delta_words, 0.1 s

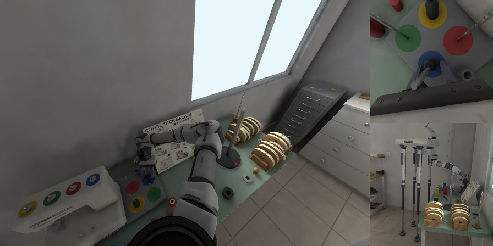R -213 689 346, 1 93 -37, -100 1 -3, 42. Base. Head -13 40. Camera 1484, 0 65 76, 100 0 0

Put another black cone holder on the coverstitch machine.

R right 1 up 37 away 2 ccw 1 B500500500
